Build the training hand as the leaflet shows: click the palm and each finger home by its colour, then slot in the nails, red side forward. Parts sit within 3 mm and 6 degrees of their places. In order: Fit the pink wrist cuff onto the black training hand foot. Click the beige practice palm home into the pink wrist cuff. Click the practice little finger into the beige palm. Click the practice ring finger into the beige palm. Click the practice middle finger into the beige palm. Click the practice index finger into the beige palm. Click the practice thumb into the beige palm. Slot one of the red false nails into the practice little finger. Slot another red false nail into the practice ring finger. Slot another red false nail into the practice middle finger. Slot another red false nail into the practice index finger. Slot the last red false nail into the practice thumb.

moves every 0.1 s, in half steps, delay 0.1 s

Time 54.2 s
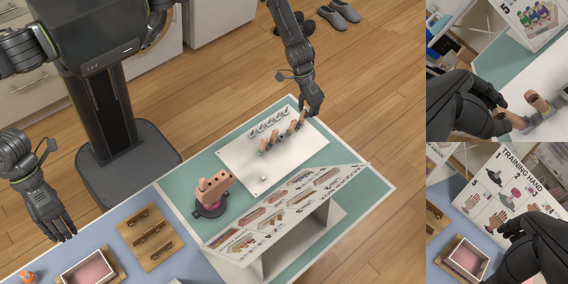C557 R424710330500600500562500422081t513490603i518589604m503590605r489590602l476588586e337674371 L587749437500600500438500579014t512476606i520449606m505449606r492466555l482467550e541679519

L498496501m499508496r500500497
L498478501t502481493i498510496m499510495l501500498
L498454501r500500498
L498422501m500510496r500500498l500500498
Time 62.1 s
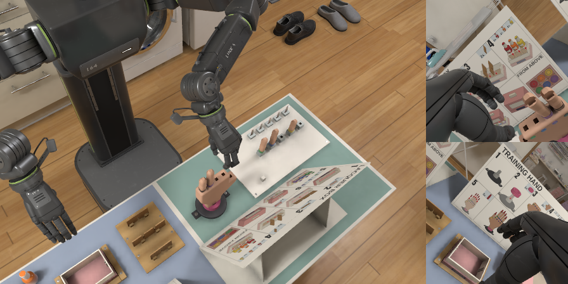C557 R424710330500600500562500422081t513490603i518589604m503590605r489590602l476588586e337674371 L517710371503600500435502576032t513483605i520438605m505438605r492466555l482467550e530655460

L582542589501502502500e546528593
L582542589e540530593
L582542589e534532594
L582542589502502500500e527532595
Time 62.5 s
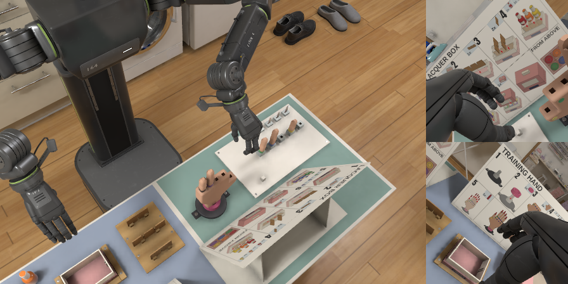C557 R424710330500600500562500422081t513490603i518589604m503590605r489590602l476588586e337674371 L531717386502600500437501577032t513483605i520438605m505438605r492466555l482467550e539659477

L582542587e521534595
L582542587500502502500e515538594
L582542587500502502500e509538593
L581544586e503534585
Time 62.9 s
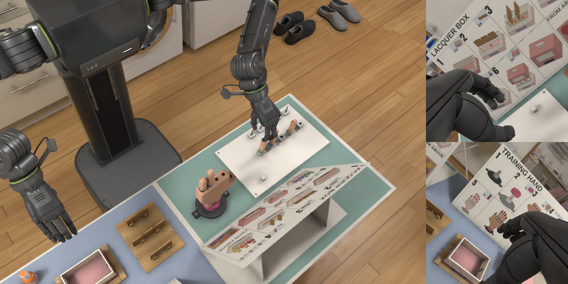C557 R424710330500600500562500422081t513490603i518589604m503590605r489590602l476588586e337674371 L546725402501600500437501578032t513483605i520438605m505438605r492466555l482467550e543665494

L569558574
L552572557
L533576534
L516570518
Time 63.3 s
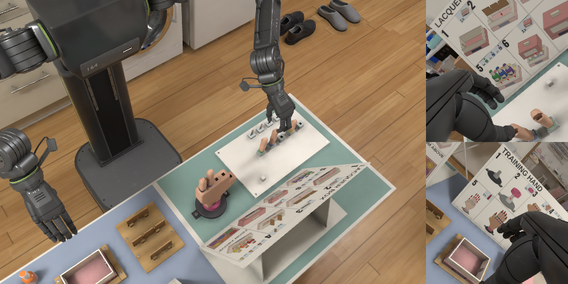C557 R424710330500600500562500422081t513490603i518589604m503590605r489590602l476588586e337674371 L559735415500600500438500578032t513483605i520438605m505438605r492466555l482467550e543672507

L504558507
L499546504
L500530502
hold
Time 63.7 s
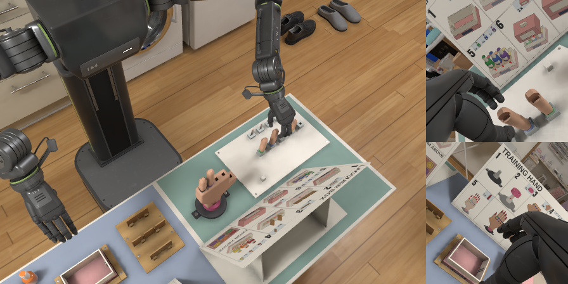C557 R424710330500600500562500422081t513490603i518589604m503590605r489590602l476588586e337674371 L561746417500600500438500578032t513483605i520438605m505438605r492466555l482467550e544676507

hold
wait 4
L498498500
hold
hold
